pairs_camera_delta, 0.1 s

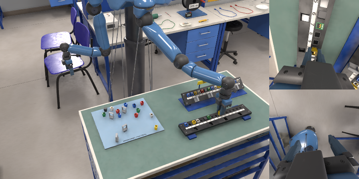R -542 -157 2078, 2 78 62, -53 -52 67, 94. L 537 138 1551, 2 78 62, -37 -57 73, 20. Base. Camera 1148, -3 -78 -62

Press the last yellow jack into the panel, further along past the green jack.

R: position x=+0 y=+0 z=+0 | L: position x=-1 y=+4 z=+3 grip=-20 | base forward=+0 left=+0 turn_left=+0.0
